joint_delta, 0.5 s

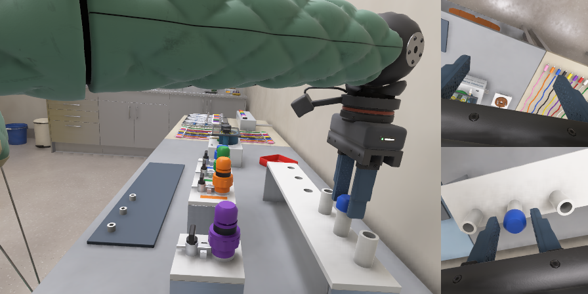R joints 98 47 -94 70 -86 93 -149, 945 -453 169, 0 0 -100, 13 99 0, 41. L joints -8 118 27 121 -58 89 -140, 557 416 365, 0 0 -100, 0 100 0, 110. Torso joints 572. Base. Camera 701 -782 335, 15 95 -26, 99 -13 7

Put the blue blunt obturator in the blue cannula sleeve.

R500499500500500500501460
